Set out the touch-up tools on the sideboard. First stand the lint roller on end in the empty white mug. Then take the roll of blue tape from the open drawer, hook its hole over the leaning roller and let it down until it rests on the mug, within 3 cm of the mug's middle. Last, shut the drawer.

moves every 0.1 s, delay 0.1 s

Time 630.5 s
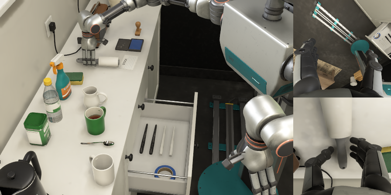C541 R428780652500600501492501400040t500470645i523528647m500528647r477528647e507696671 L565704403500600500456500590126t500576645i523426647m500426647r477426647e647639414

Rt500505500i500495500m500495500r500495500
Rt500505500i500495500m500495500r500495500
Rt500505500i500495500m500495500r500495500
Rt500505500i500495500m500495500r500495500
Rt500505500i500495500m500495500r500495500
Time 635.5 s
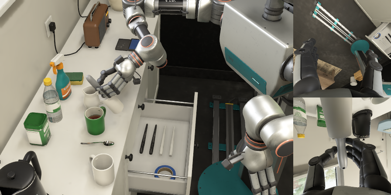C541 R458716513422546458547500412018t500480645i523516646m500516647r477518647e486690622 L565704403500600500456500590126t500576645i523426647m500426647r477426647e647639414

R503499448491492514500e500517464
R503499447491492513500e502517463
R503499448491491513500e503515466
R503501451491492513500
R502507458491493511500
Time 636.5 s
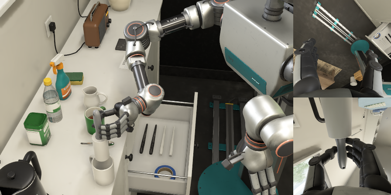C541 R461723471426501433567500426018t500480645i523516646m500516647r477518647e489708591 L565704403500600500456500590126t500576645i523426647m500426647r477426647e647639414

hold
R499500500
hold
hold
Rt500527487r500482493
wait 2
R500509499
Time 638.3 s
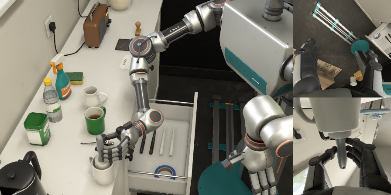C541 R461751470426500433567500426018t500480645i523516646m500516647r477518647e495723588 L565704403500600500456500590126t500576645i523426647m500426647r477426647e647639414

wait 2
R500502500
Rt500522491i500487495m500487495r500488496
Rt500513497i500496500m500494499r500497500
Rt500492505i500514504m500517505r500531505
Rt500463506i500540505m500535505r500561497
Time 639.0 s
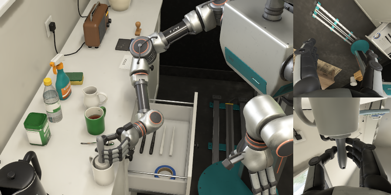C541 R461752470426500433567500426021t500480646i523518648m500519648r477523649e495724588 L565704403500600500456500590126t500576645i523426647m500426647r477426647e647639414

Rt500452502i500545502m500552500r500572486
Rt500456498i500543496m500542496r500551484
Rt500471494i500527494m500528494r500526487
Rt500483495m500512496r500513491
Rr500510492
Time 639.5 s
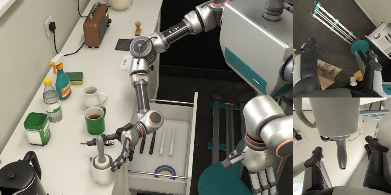C541 R461752470426501433567500426124t500430647i523571647m500572647r477595636e495725588 L565704403500600500456500590126t500576645i523426647m500426647r477426647e647639414

R501500502t500497497i500498499m500499499
R512500511t500502499i500496500m500496500r500505496
R525499522m500496500
R536498532t500503501i500497501m500497501e497504524
R542501537501502499500t500509502i500492502m500492502r500496503e499506523
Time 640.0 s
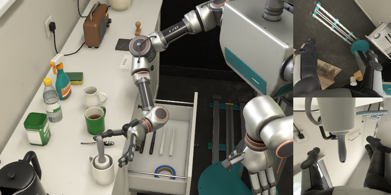C541 R468752477426501433567500426122t500429646i523569647m500569647r477603629e495726592 L565704403500600500456500590126t500576645i523426647m500426647r477426647e647640414

R539519528505508494500t500501500i500499500m500499500r500499500e508519506
R532538515508514489500t500506501i500495501m500495501r500497503e518530487
R526549505509517487500t500496498i500504498m500503498r500503498e524534475
R522552502509518486500i500503499m500503499e528533472
R519550503508518485500i500504499e529531474
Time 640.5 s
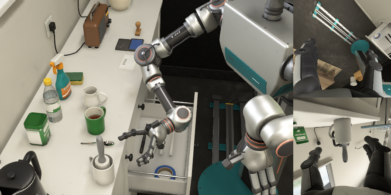C541 R486769488416521450551500414115t500433646i523565647m500565647r477602630e500736593 L565704403500600500456500590126t500576645i523426647m500426647r477426647e647639414

R518547505508517484500e529528477
R517543508507517484500e528525482
R516539511505517484500e526522486
R514536513504517483500e523519491
R513533516503517483500e521517494
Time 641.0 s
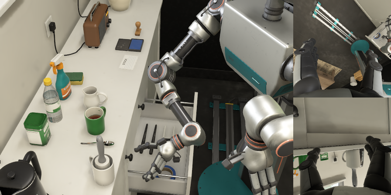C541 R495793493416551482521500402121t500430645i523568647m500569647r477602629e515751582 L565704403500600500456500590126t500576645i523426647m500426647r477426647e647639414

R512529518502517483500
R511527520501517483500
R510525521500517483500
R509524523499517484500
R509523524497517484500
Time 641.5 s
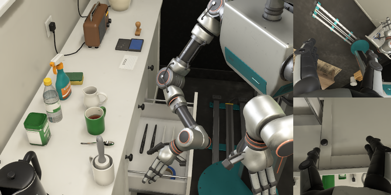C541 R501809504435575508489500401121t500430645i523568647m500569647r477602629e525759582 L565704403500600500456500590126t500576645i523426647m500426647r477426647e647639414

R509522525496516484500
R508521526496516484500
R508522527495517484500e506510522
R508522526494517484500
R508522526493516485500
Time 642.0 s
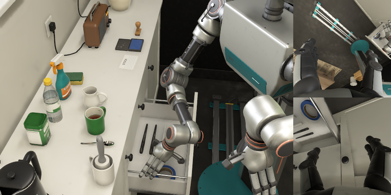C541 R508823520468593516455500411121t500430645i523568647m500569647r477602629e531767595 L565704403500600500456500590126t500576645i523426647m500426647r477426647e647640414

R508521527491516486500
R508521528490517486500
R508522528490517487500
R508523528489516488500
R508523527488516488500
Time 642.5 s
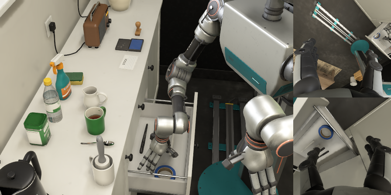C541 R512834533494600506432500427121t500430645i523568647m500569647r477602629e537772610 L565704403500600500456500590126t500576645i523426647m500426647r477426647e647640414

R509522528488516489500
R510522528487517490500
R509523528486517490500
R509524529485516491500
R509528529485516493500
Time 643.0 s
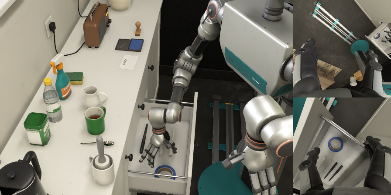C541 R518847548512597480412501452121t500430645i523568647m500569647r477602629e548774632 L565704403500600500456500590126t500576645i523426647m500426647r477426647e647640414

R509538530485516495500
R509548530487514496500
R507552526490510497500
R505552520493506498500
R503546515496504500500
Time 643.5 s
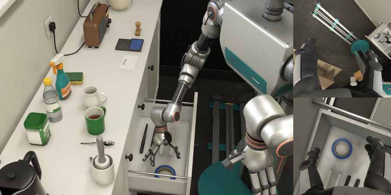C541 R522870562513588455403501474121t500430645i523568647m500569647r477602629e560773645 L565703403500600500456500590126t500576645i523426647m500426647r477426647e647639414

R502538511498503500500
R502530509499502500500
R502523507
R500513504
R500504501500500500500
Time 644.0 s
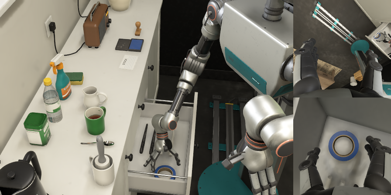C541 R523888567511587452402500478121t500430645i523568647m500569647r477602629e559776637 L565704403500600500456500590126t500576645i523426647m500426647r477426647e647639414

hold
hold
hold
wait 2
R500511500m500499500
R500523500
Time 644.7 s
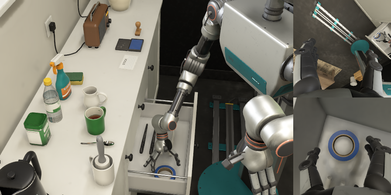C541 R523889567511587451402500478121t500430645i523568647m500569647r477602629e559776637 L565704403500600500456500590126t500576645i523426647m500426647r477426647e647639414

R499525500
R500523500t500501500
R500520501
R499515500
hold
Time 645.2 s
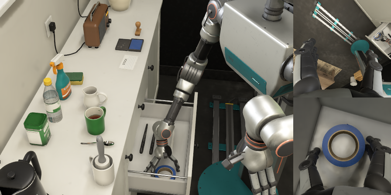C541 R523901568511586451402500478119t500431645i523568647m500567647r477602629e555778623 L565704403500600500456500590126t500576645i523426647m500426647r477426647e647639414

R500502500
R500501501
hold
Rt500503500i500498500m500498500
Rt500505500i500495500m500496500
Rm500496500
Rt500503500i500496500m500496500
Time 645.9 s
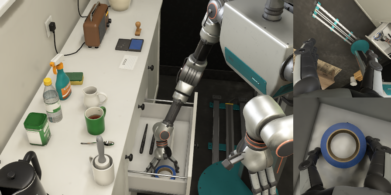C541 R523902567511587451402500478113t500434645i523565647m500565647r477602629e553778619 L565704403500600500456500590126t500576645i523426647m500426647r477426647e647639414

Rt500502500i500496500m500496500
Rt500502500i500496500m500496500
Rt500503500i500496500m500496500
Rt500500499i500496500m500496500
Rt500504501
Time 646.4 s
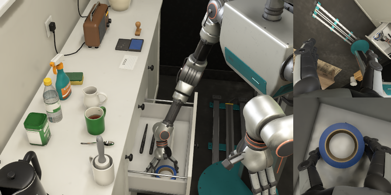C541 R523902567511587451402500478106t500437645i523560647m500560647r477602629e553778619 L565704403500600500456500590126t500576645i523426647m500426647r477426647e647639414

Rt500517503i500488502m500488502r500497502
Rt500530502i500479502m500480502r500494505
Rt500534501i500476501m500476501r500492507
Rt500534499i500474500m500474500r500494505
Rr500495503
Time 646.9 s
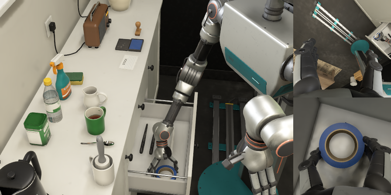C541 R523902567511587451402501478102t500439646i523558647m500558647r477594636e553778619 L565704403500600500456500590126t500576645i523426647m500426647r477426647e647639414

Rr500496503
Rr500497502
hold
R501498500
R500484500
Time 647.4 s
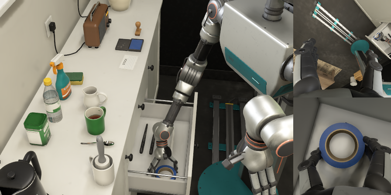C541 R523902567511587451402500478102t500439645i523559647m500559647r477591638e553778619 L565704403500600500456500590126t500576645i523426647m500426647r477426647e647639414

R500468500t500532500m500473500r500497502e509494548
R501455500e511490554
R501447500
R500445500
R499445498
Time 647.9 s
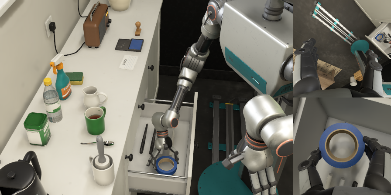C541 R523881568511587452402500478102t500439645i523559647m500559647r477588641e559774641 L565704403500600500456500590126t500576645i523426647m500426647r477426647e647639414

R498446495
R497446491
R497448485
R495450478499501500500
R494453472
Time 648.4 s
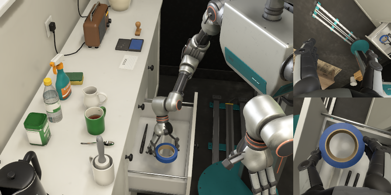C541 R522849561510587452402500479102t500439645i523559647m500559647r477588641e560768656 L565704403500600500456500590126t500576645i523426647m500426647r477426647e647639414

R493455469
R492456468
R492456469500501499500
R493456469
R493456468
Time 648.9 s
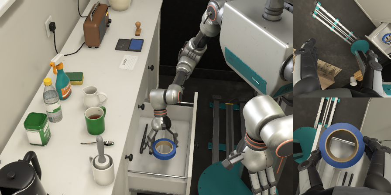C541 R518827546510587451402500481102t500439645i523559647m500559647r477588641e555770649 L565704403500600500456500590126t500576645i523426647m500426647r477426647e647639414

R493456468
R493456468500501500500
R493456468
R493456469
R493456469
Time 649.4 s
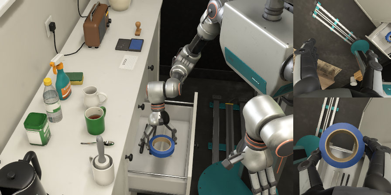C541 R514803529509587451402500482102t500439645i523559647m500559647r477588641e545772634 L565704403500600500456500590126t500576645i523426647m500426647r477426647e647639414

R492456469499501500500
R492456469
R492456469
R491456469500501500500
R489456470
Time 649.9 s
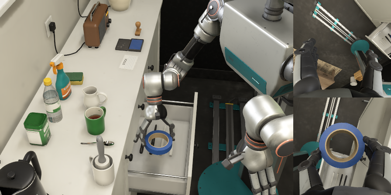C541 R510778512508587451401500483102t500439645i523559647m500559647r477588641e533770613 L565704403500600500456500590126t500576645i523426647m500426647r477426647e647639414

R488455472500501500500e473478462
R487454472500501500500e463468472
R485455473500502500500e457460479
R483455475e463460479
R481455477499502500500e467458481
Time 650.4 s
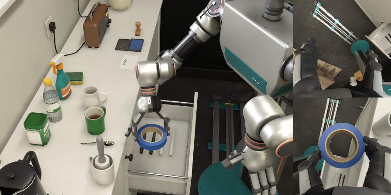C541 R502754496507587451401500486102t500439645i523559647m500559647r477588641e515755594 L565704403500600500456500590126t500576645i523426647m500426647r477426647e647639414

R478455478499503500500e473459480
R475456482499503500500e479461479
R472457484499503500500e478457485
R467460485499504500500e480456487
R463464485500504500500e487461483
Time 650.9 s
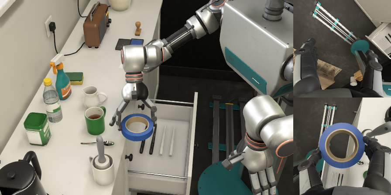C541 R488730485505587451400500491102t500439645i523559647m500559647r477588641e500732583 L565704403500600500456500590126t500576645i523426647m500426647r477426647e647639414

R460473483500503500500e492465481
R458482481499503501500
R459492482499503501500
R464500486
R471505489
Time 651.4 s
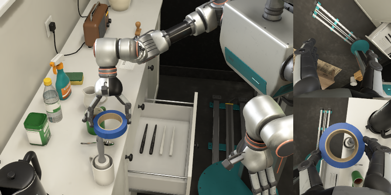C541 R467719476503587451400501496102t500439645i523559647m500559647r477588641e496712573 L565704403500600500456500590126t500576645i523426647m500426647r477426647e647639414

R478506492
R488504495
hold
hold
R500500501500501501500
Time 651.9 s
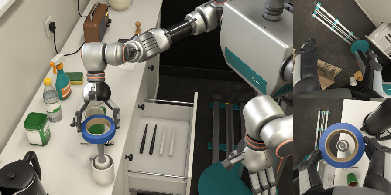C541 R459721473502587450400501496102t500439645i523559647m500559647r477588641e497707569 L565704403500600500456500590126t500576645i523426647m500426647r477426647e647639414

hold
hold
hold
hold
R501511499
R501523499
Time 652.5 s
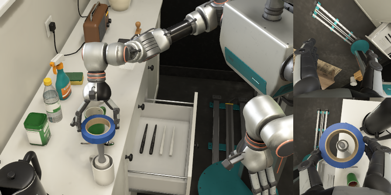C541 R459722473501587450400500497102t500439645i523559647m500559647r477588641e497708569 L565704403500600500456500590126t500576645i523426647m500426647r477426647e647639414

R500532499
R500537500
R501540500
R500539500
R500537501
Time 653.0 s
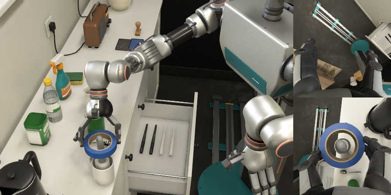C541 R459741472501587450400500497102t500439645i523559647m500559647r477588641e499718571 L565704403500600500456500590126t500576645i523426647m500426647r477426647e647639414

R500535501e504516506
R500530500e503512505
R500525500
R500518500
R501513500
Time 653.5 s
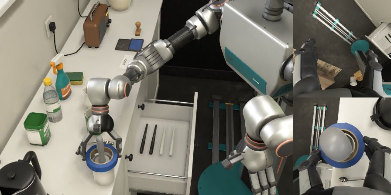C541 R459758473501587450400500497102t500439645i523559647m500559647r477588641e502726573 L565704403500600500456500590126t500576645i523426647m500426647r477426647e647639414

R501506500
hold
R500501500
hold
Rt500524501i500480501m500480501r500499500
Rt500508501i500493501m500493501
R500501500500500500500t500499500i500501500m500501500r500501500
Rt500499500i500501500m500501500
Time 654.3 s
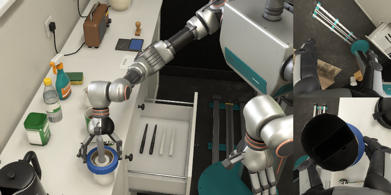C541 R460760473502587450400500497105t500438645i523560647m500561647r477588641e502728573 L565704403500600500456500590126t500576645i523426647m500426647r477426647e647639414

Rt500498500i500502500m500502500
Rt500498500i500502500m500502500
Rt500494500i500505500m500505500r500502499
Rt500491500i500509500m500509500r500508494
Rt500493500i500507500m500506500r500511492
Rm500503500
Rr500507494
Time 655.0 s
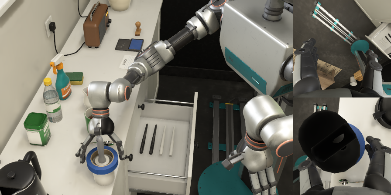C541 R460760473501587450400500497122t500429645i523570647m500570647r477593637e502728573 L565704403500600500456500590126t500576645i523426647m500426647r477426647e647639414

Rr500507494
R500498502r500504497
R502490513r500504496
R506480525r500503497
R516472530
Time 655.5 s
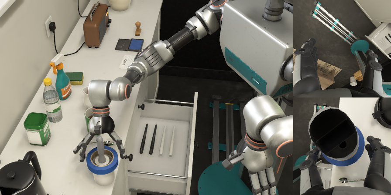C541 R460758475501587450400500497124t500428645i523570647m500570647r477600631e502728576 L565704403500600500456500590126t500576645i523426647m500426647r477426647e647639414

R527468528
R538472522501498499500
R545482516502496499500
R547502510504494499500e504511510
R545521506505491499500
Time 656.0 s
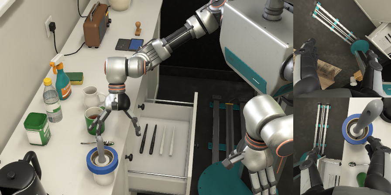C541 R476744488502587451400499495124t500428645i523570647m500570647r477603629e500734588 L565704403500600500456500590126t500576645i523426647m500426647r477426647e647640414

R541534503506489500500
R537541501506488500500
R536543500506488500500
R536542500506488501500
R536541502506488502500
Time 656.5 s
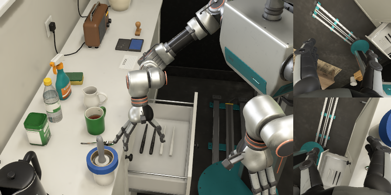C541 R498762490510592461403500476124t500428645i523570647m500570647r477603629e506743590 L565704403500600500456500590126t500576645i523426647m500426647r477426647e647639414

R535541505506488502500
R535541509506487502500
R535540512506486502500
R535539515506486503500
R535538518506485504500
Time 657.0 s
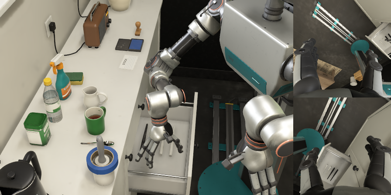C541 R518785494514596475412500453124t500428645i523570647m500570647r477603629e512751591 L565704403500600500456500590126t500576645i523426647m500426647r477426647e647639414

R534537521507485505500e507509508
R534536524507484505500
R533534527506484505500
R533533529506484505500
R532531531506483506500
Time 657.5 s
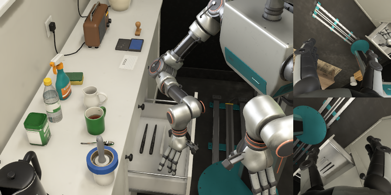C541 R537805506510599490429500429124t500428645i523570647m500570647r477603629e517757596 L565704403500600500456500590126t500576645i523426647m500426647r477426647e647639414

R531531533506483507500
R531530534505483507500
R531530534504483507500e508507512
R531530534504483507500e508507510
R530531535504484508500e510509510
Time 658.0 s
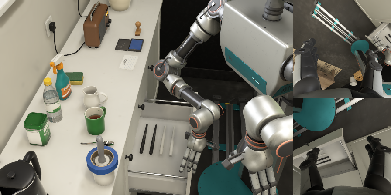C541 R554822524498600501456500410124t500428645i523570647m500570647r477603629e522762603 L565704403500600500456500590126t500576645i523426647m500426647r477426647e647639414

R528534533503485508500
R524538528502486506500
R516544521501490504500
R508548514500493503500e513508502
R502545507e511506498
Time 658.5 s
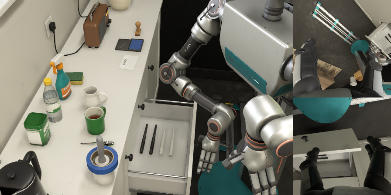C541 R567843541485599503481500402124t500428645i523570647m500570647r477603629e530768608 L565704403500600500456500590126t500576645i523426647m500426647r477426647e647639414

R498539503500499500500e510505497
R497531501e509505497
R498523500e507504498
R499513501e504502499
hold
